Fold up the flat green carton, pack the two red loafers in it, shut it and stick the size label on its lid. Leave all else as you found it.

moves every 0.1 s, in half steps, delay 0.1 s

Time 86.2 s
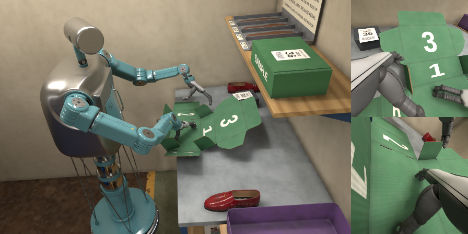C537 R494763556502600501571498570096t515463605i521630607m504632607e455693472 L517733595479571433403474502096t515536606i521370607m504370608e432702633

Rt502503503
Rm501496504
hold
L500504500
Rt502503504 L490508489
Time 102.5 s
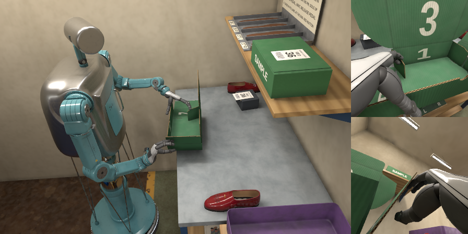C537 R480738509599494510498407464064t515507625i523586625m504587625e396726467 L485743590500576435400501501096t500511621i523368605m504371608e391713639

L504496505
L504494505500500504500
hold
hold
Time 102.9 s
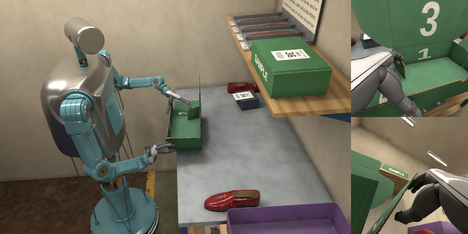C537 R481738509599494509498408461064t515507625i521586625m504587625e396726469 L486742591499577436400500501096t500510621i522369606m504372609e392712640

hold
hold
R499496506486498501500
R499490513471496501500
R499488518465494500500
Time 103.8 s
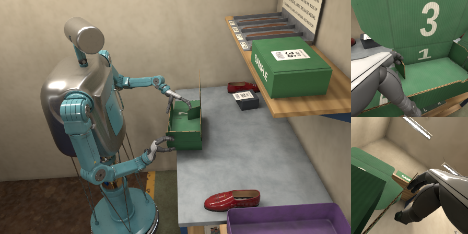C537 R480736513599498515500401489064t515507625i521586625m504587625e394725461 L486742591499577436400499501096t500510621i522369606m504372609e392712640

L500508500
Ri501500500 L500512500
L500514500
L500514500
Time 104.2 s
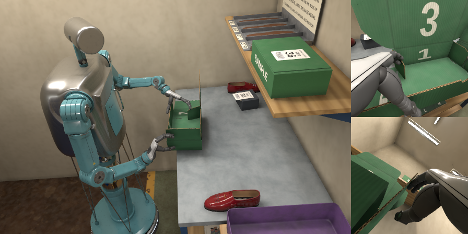C537 R480735515598499518500400498064t515507625i521586625m504587625e395725458 L486742591499577436400500502096t500511621i522369606m504372609e392712640

hold
hold
hold
R504498509485494502500
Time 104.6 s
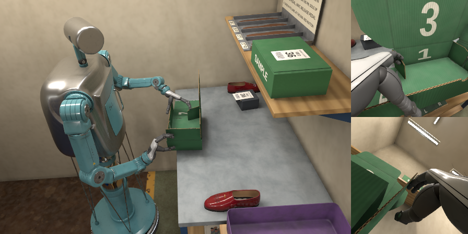C537 R480735515598499518500400498064t515507625i522586625m504587625e395725458 L486743591500577436400502502096t500511620i522369606m505372609e392712640

R503494518472490504500
R502494520465488505500
R501494522465488505500e508486456
R504494521466486506500i499500500e509484457
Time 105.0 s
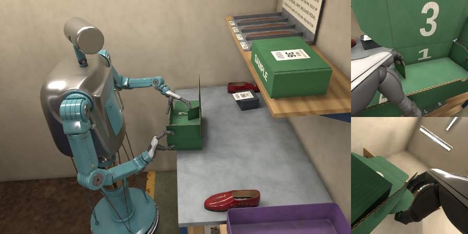C537 R480734518597506524502401517064t515507625i521587625m504587625e394723452 L486743591500577436400502502096t500511620i522369605m505372609e392712640

R504494521468484507500e507484460
R503496518469482509500e507482460
R503498518471482510500i501500500
R506498517471480513500
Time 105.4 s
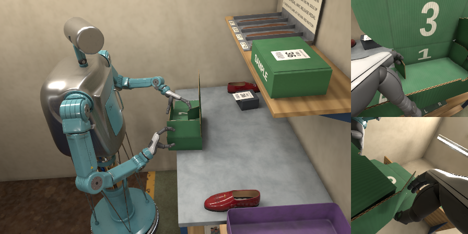C537 R481733523592519533504409542064t515507625i520587625m504587625e397719442 L486743591500577436400502502096t500511620i522369605m505372609e392712640

R507498516471480513500
R506500517470480515500
R507500520470480515500i502499500
R507500520472480516500
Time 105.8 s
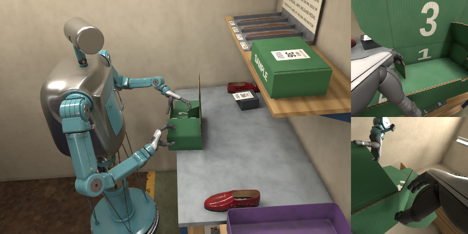C537 R481733526584536540506420560064t515507625i520586625m504587625e399716436 L486743591500577436400502502096t500511620i522369605m505372609e392712640

R507502516472480516500i502500500
R507504516473482519500i502502500
R507504516473484521500
R507506516475484522500
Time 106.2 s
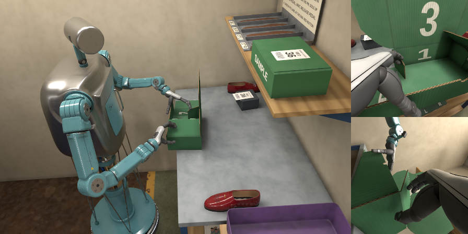C537 R482734529575551542506432573064t515507625i521585625m504587625e402714435 L486743591500577436400502502096t500511620i522369605m505372609e392712640

R506508513474484524500
R509508512474484524500i501502501 Lt499498501
R508508514474486524500e533508527 Lt498498501
R509510512474486524500e540504526 Lt498497500
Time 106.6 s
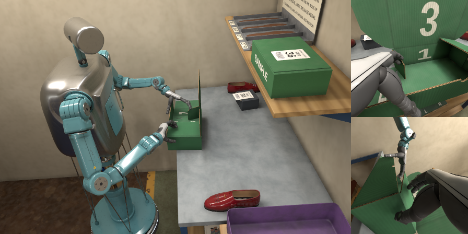C537 R483736532560570539507447585065t515507625i522588626m504587625e406716438 L486743591500577436400502502096t499510621i522368605m505372609e392712640

R507510511474486524500i500499500e549498522 Lt497498500
R508510510473488526500 Lt496498499
R508510510475490527500 Lt497498499
R509508508476492528500i500499500
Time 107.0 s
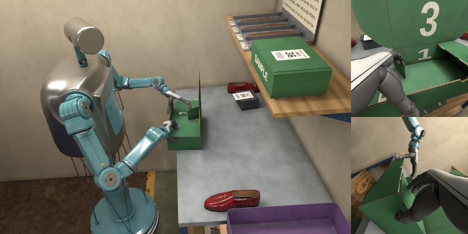C537 R483738533543585529506465593065t515507625i522587626m504587625e416715443 L486743591500577436400502501096t495508620i522368605m505372609e392712640

R510510506476492528500
R510510506475492530500
R510508506479494527500
R507504504487496518500
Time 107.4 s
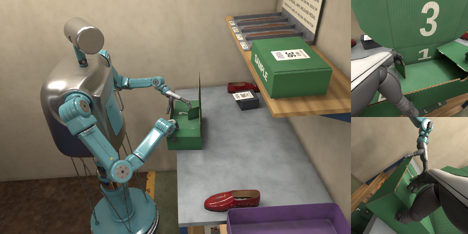C537 R484740534523596516506482598064t515507625i521587626m504587625e428712448 L486743591500577436400501501096t495508620i522368605m505372609e392712640

Ri500499499 L499510502
R502502501
hold
hold
R504512500496502507500t500505500i500493501m500495500 L499508502
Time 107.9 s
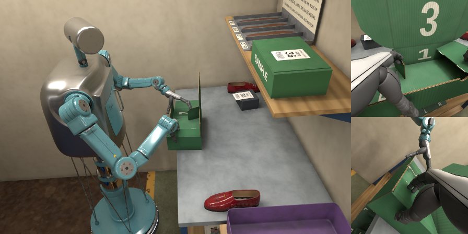C537 R485740534518598513506486599065t515507625i521587625m504587625e432710451 L486743591500577436400502501096t495508620i522368605m505372609e392712640

R507522500492502514500 L499506502
R512526500491502515500m500495500 L500504500
R512526500491502515500t500504500i499500500m499500500 L500504500t498498500
R510526499490504517500t500506500i499497500m500498500 L500502500t497497500
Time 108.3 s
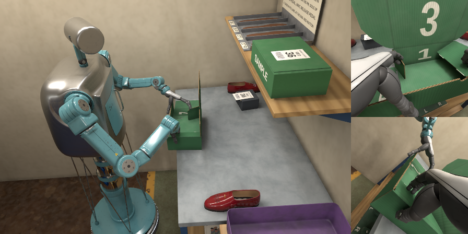C537 R486743534511599509508490599056t515511625i522582626m504582625e435710454 L486743591500577436400501501096t495508620i522368605m504372609e392712640

R510526499491504515500
R510524499492502509500t500505500i500495500m500496500 L500502500
R508522498492500505500t500505499i500495499m500496499 L500502500
R508520495495500501500t500506499
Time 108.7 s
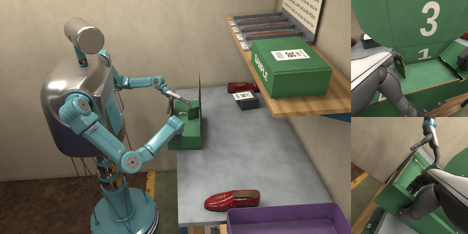C537 R487749533500600502510498599050t516515625i521579626m504580625e438708458 L486743591499577436400500501096t492506619i522368605m504372609e392712640

R509520493493500500500t500506499i500496500m500497500
R509520493493500500500t499507499i500496500m500497500
R509518496t499507499i500495500m500496500
R508514495t500508499i500494499m500495499
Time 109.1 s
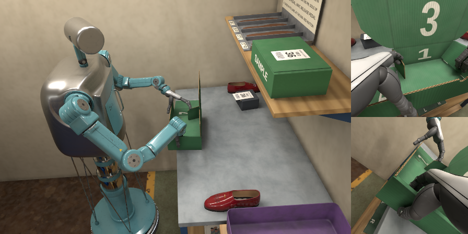C537 R488752532499600498510502599042t516519624i521576625m504577625e439708459 L486743591499577436400500501096t492506620i522368605m504372609e392712640

R506510494504500498500t500508499i500493499
R504508493508502498500t500509499i500493499m500496500
R502506492508500498500t500509499i500493499m500496500
R502506492507500500500t500510498i500493499m500496500
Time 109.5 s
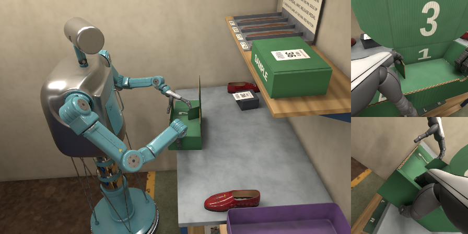C537 R489754531500600501511499599031t515525623i521570624m504572624e438709458 L486743591499577436400500501096t492506620i522368605m504371609e392712640

R504506493507500500500t500510498i499492499m500496500
R503504495t500510498i499491498m500495499
R501502494504500500500t501511498i499489498m500494499
R501502494t501512497i500488497m500493498
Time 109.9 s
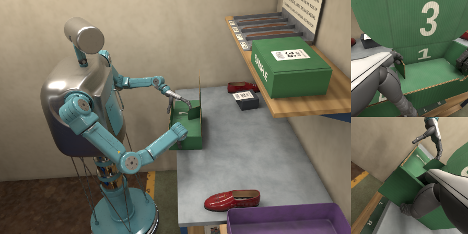C537 R490754530501600505510495599026t515528623i521569625m504570625e437709456 L486743591499577436400500501096t492506620i522368605m504371609e392712640

R501502494t501513497i500488497m500493498
R500500493502500501500t501514497i499487497m500492498
R500500493503500499500t502515496i499486496
R499498495t502517495i499485496m500491497
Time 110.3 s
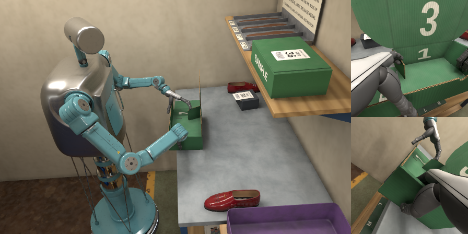C537 R490754529500600507510493599024t515529623i521568625m504569625e436709456 L486743591499577436400500501096t492506620i522369605m504372609e392712640

R500498496t502518495i500484496m500490497 Lt498498500
R500498496502500501500t502519494i499484495 Lt498497500
R500496496503500499500t502520494i499484495m501490497 Lt498497500
R500496496503500499500t502521493i499484495m501490497
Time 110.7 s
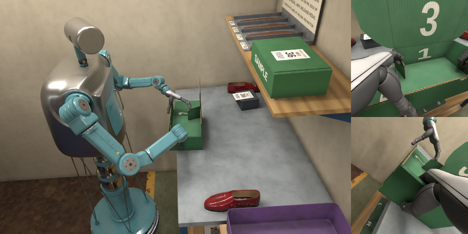C537 R490754528501600508510492599018t515532623i521564625m504566625e436709455 L486743591499577436400500501096t491504620i522369605m504372609e392712640

R502496497503500499500t503520493i500484495 Lt499499499m507502501
Rt503521492i500484494m500491496 Lt499499499
R501498498503500499500t502521492i499484494m500491497
Rt502520492m500492497 Lt499499499
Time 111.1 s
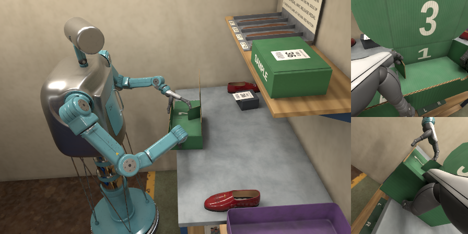C537 R490754527501600509510491599006t516538622i521558624m504560623e435709454 L486743591499577436400500501096t489502619i522368605m504372609e392712640

Rt502520492i499485494m500493498 Lt499498499
Rt503521491i499484493m500492497 Lt498497498
Rt503522491i499483493m501491497
Rt503522490 Lt498498499
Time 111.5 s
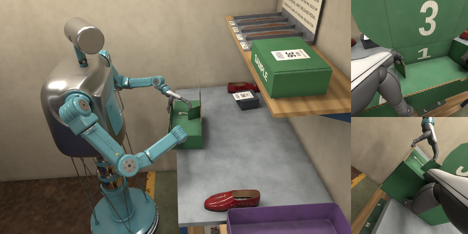C537 R490753527501599510510490599004t515539622i521557624m504559624e435709454 L486742591499577436400500501096t488500617i522368605m504372609e392712640

Rt502518493i500486495m501492497
Rt501507498i501495498m500497499
Rt500499500i500501500m499501500 Lt499498499
Rm499502500 Lt499497498
R500498500t500499499i500502499m499502499 Lt499496498
Rt500498499i500502499m500502499 Lt499496498
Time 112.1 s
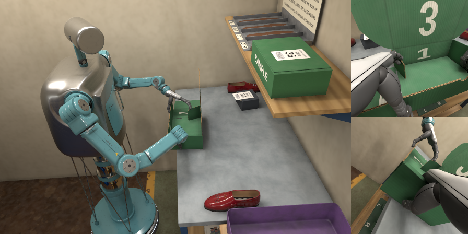C537 R490753527501599510510490599008t515537623i519559624m504561624e435709454 L486743591499577436400500501096t485496615i522368605m504372609e392712640

Rt500494500i500505500m500505500 Lt500496498
Rt500489501i501509501m500508501
Rt500490502m500506501
Ri501504501
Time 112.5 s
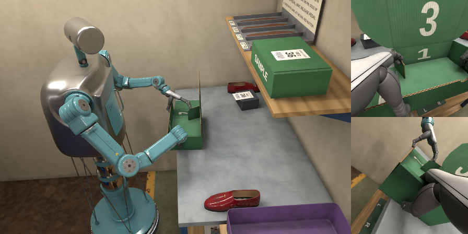C537 R490753527501599510510490599019t515531622i520565624m504566624e435709454 L486743591499577436400500501096t485495613i522368605m504372608e392712640

Ri501501501m501501501
hold
Rt501499500
hold
Ri500501500
R500504500
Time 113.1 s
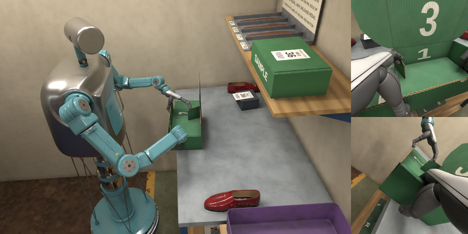C537 R490753527501599510510490599030t515524624i521569626m504569626e435709454 L486743591499577436400500501096t485495613i522368605m504372608e392712640

R502506501
R507508500504498500500
R514506497512496500500
R511508497510496499500
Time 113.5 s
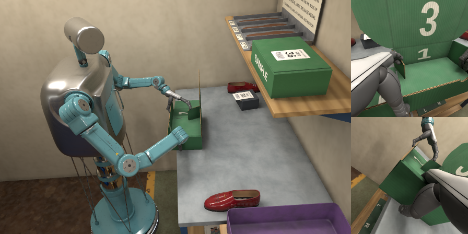C537 R491754527501599512509488599030t515524624i521570626m504569626e435709454 L486743591499577436400500501096t485495613i522368605m504372608e392712640

R504514500
R500516500
R500516500
R498520499
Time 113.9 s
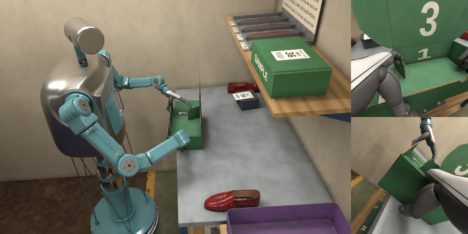C537 R492756527502599516508484598030t515524624i521570626m504569626e435710455 L486743591499577436400500501096t485494613i522368605m504371608e392712640

R498524499
R498528499
R498534496
Lt499497498
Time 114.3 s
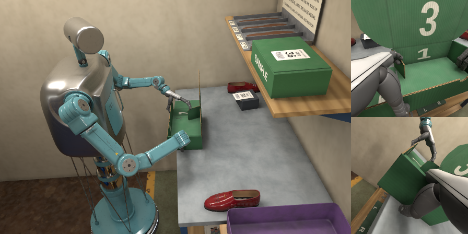C537 R493756528502598518508482598030t515524624i521570626m504569626e435710455 L486743591499577436400500501096t485494613i522368605m504371608e392712640

R496532495 Lt499497497
R496524495
R496514495
R496504495 Lt500498500
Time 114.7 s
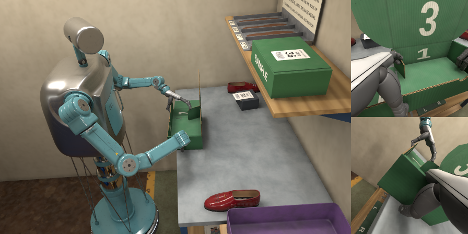C537 R492756528502599517508483598030t515524624i521570626m504569626e435710455 L486743591499577436400500501096t484493610i522368605m504371608e392712640

R498496496
R499494497
hold
R500498500
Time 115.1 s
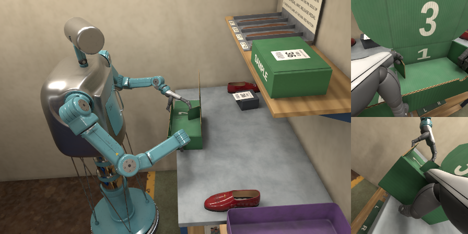C537 R492755527501599515508484598030t515524624i521570626m504569626e435710454 L486743591499577436400500501096t484493610i522368605m504371608e392712640

hold
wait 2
R499500502t500501501i500497500m500497500 Lt500498500i493501500m503502501
R499500502497500501500t500504501i500494500m500494500 Lt500499500i497500500m502501501
Rt500504500 Lt500501500i499500500m500500501
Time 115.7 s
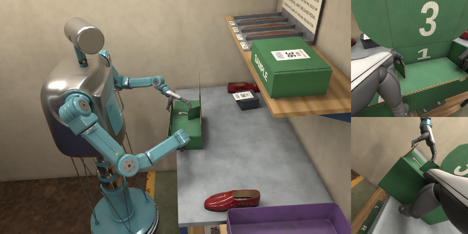C537 R492755527501599515508485599027t515525625i521567626m505566626e435710454 L486743591499577436400500501096t484493610i522368605m504371608e392712640

R501500503497500501500t500506500i500494500m500494500 Lt499501501i499500500m500500501
R498502503t500505500i500494500m500494500 L502500501t498502501i499500500m500501500
R498500503497500501500t500505500i500494500m500494500 L502498501t496502500i499500500m500500499
Rt500505500i500494500m500497500 L501492505t502509503i499501501
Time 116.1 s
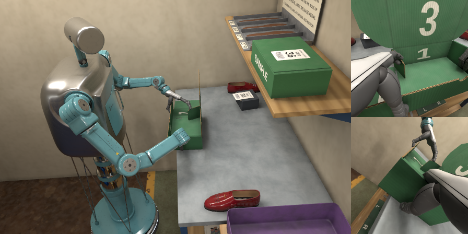C537 R492755527501599514508486599015t516531625i521561626m505560626e435709455 L486743591499576436400499501096t483495611i523368605m504372609e392712640

R499500502497500501500t500505500i500493500m500500499 L499480509t510523503i498502501m500498499
R499502502497502501500t500505500i500493500 L497462512t521533499i498502502
Rt500504498i500496498m500498499 L493450516t524528495i499501501m500499500
R499502502498500499500t501513495i499491495m500494498 L490442520t520517494i500501501
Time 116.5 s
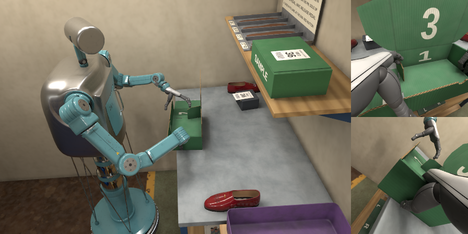C537 R491755528501599512509488599008t515534625i522555627m504559625e436709455 L485737593498576435400499501096t497523614i521370606m504370608e392711642

R496502502t502521491i498487493m500491497 L489444519t513508494
R496498502498496499500t502523491i498485493 L494464510t507505496
R496498500499490502500 L496486502
R495498497500488500500 Lt502501499
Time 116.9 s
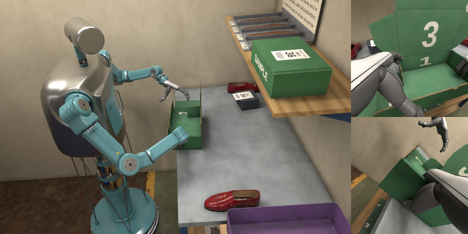C537 R491755528501599510507490599004t515537624i520555625m504556625e436709455 L484728596498576436400499501096t514536607i521370607m504370608e392706647

R495500497500488500500
hold
hold
hold
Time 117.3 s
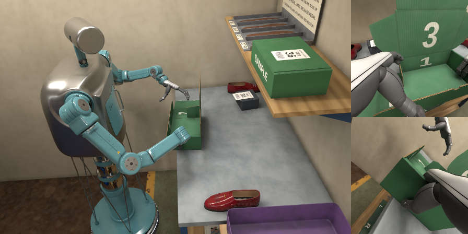C537 R490755528500599510500490599004t515537624i519555625m504555624e437708455 L484728596498576435400499501096t515536606i521370607m504370608e392706647

hold
hold
R498498499
L498500499
R498500499
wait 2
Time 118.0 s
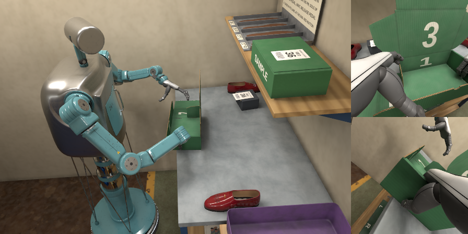C537 R490755527500599510500490599004t515537624i519555625m504555624e437709455 L483728596498576435400499501096t515536606i521370607m504370608e391706647

hold
L506514534515502502500
L513528568530504504500
L523532583537506504500
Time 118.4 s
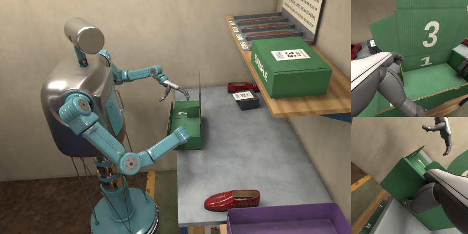C537 R490755527500599510500490599004t515537624i519555625m504555624e437709455 L484729598498579438400498502096t515536606i521370607m504370608e392705648

L533532582537508504500
L545532578538508502500
L556534575538510502500
L565540567538510502500
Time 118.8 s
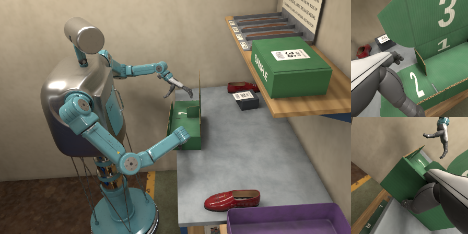C537 R490755527500599510500490599004t515537624i519555625m504555624e437709455 L490736616493592461400495506096t515536606i521370607m504370608e399700653

Rt501521491m500494497 L570548558538512502500
L566558542537512501500
L555564528534510502500
L531560514527508502500
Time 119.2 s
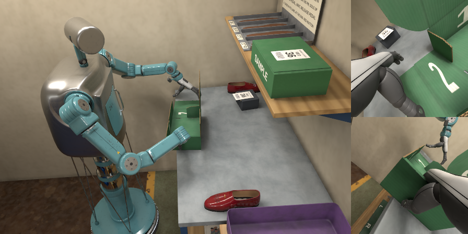C537 R490755527500599510500490599004t515537624i519555625m504555624e437709455 L504746630489599488401491513096t515536606i521370607m504370608e414699649

L511550504516504500500
L500542500507502500500
L494534499
L486522501
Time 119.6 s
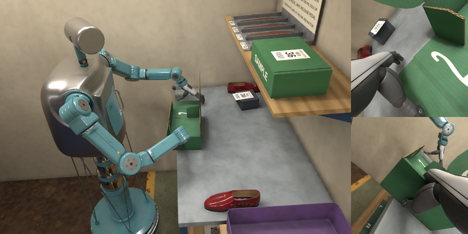C537 R490755527500599510500490599004t515537624i519555625m504555624e437709455 L508757632487599501402487515096t515536606i521370607m504370608e419701644

L473510503500498500500
L456502504500492500500
L446500505500486500500
L457494505500488500500m501501501
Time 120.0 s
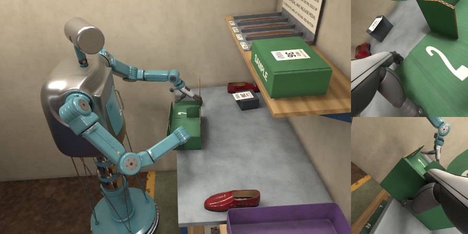C537 R490755527500599511500489599004t515537624i519555625m504555624e437709455 L501760633488599501401488512096t515536606i521370607m504369607e411702647

L476488505499492502500
L492488505
hold
Rt501520492
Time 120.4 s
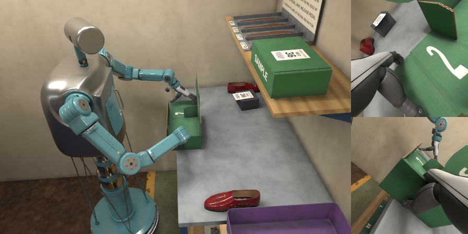C537 R490755527500599511500489599004t514537624i519555625m504556624e437709455 L496758634488599500401488506096t515536606i521370607m505370608e408701649

hold
hold
Rt501510496i501492497m500496498 L500480500501500498500t500495505i500506505m499505505
Rt501500500i500499500m500499500 L496460500500498496500t500489509i500511509m499511509
Rt500499500i500501500m500501500 L487454499500498484500t500489509i500511509m500512509
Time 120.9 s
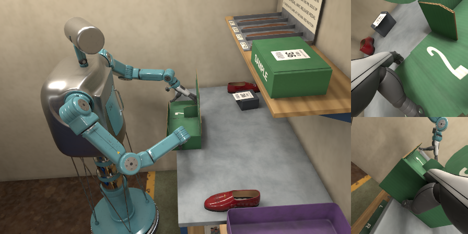C537 R490755527500599510500490599005t514536624i520555625m503556624e437709455 L496755634488599500401488506096t515534609i521373609m504373611e407700651

Rt500499500i499502500m500502500 L475462495497498473500t500491507i500511509m500512509
R498498499t500499500i499502500m500503500 L461468488499498467500t500494504i500511508m500512508
R500494500t500498500i499503500m500503500 L451470478498498464500t500495503i500512508m500511507
R500482500t500492500i500510500m500509500 L446470466498498464500t500496502m500506503e400512487
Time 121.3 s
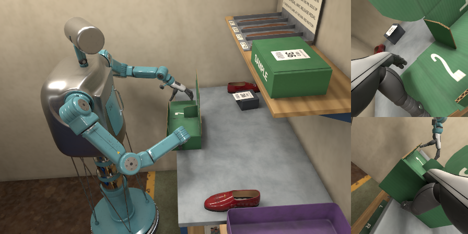C537 R490755527500599511500489599009t514534624i519558625m503558625e437709455 L492748633505600500400505505096t515523617i521385620m504386621e396698654

R500468500t500487500i501515500m500514500 L445472456499498467500t500495502m500504501
R500458500t501483500i502518500m501516500 L451472450499498467500t500493504m500502501
R500450500t501482501i502518500m501517501 L462474447500498465500t500499500i500503501m500503501
R502438501t501481501i501518500m500518501 L478478452500498465500t500491502i500508502m500506501
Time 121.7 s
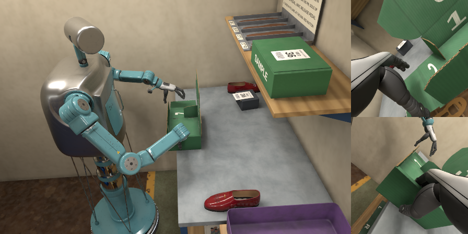C537 R489749527500599511500489599035t515522624i520572626m504572625e438707454 L482742624529596499404529503096t515516621i521395625m504393625e376702649

R501432503t500481500i501517500m500519500 L489482461499496467500t500497501i501498499m500499500
R500428504t500482500i500517500m500519500 L495490476499498478500t500494502i500499500m500501500
R499434509499502502500t500482497i500513499m500518499 Lt500504500i500492498m500497500
R508454526497516501500t500482494i500516495m500517496 Lt500501500i500496499m500499500
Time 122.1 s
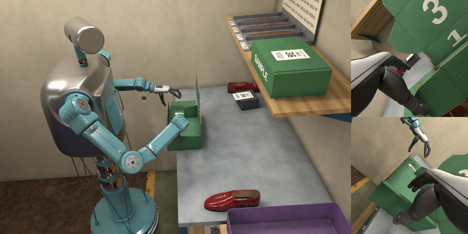C537 R489735528500599510500490599082t515498625i521595626m504595626e441704452 L480738616550587499413550501096t515511623i521400626m504395626e364710635

R516480544496530500500t500483492i500517491m500516493 Lt500502500i500496499
R518498564496536500500t498484491i500518490m500514492
R517508577496536500500t498484488i500519486m500517488 Lt500499500
R513520580496538500500t500487489i500514489m500512491
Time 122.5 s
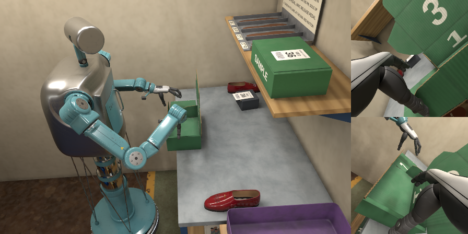C537 R492730536501600507518492598096t515476617i521615618m504616619e444703458 L480738616550587499413550502096t515513623i521396625m504394626e364710635

R505532573497538501500m500510492
R495546560497538501500
R490558545496538502500
R488568532496538502500
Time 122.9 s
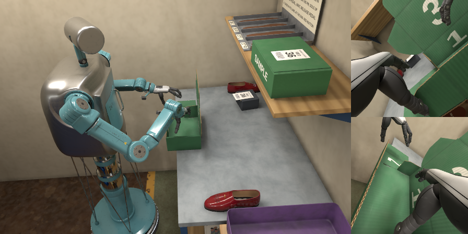C537 R493736551502600504544496590096t515464607i521629607m504629609e443706470 L480738616550587499413550502096t515512623i521396625m504394626e364710635

R487574522497536501500
R489572514497534501500
R493564508497528501500
R498540503499518502500
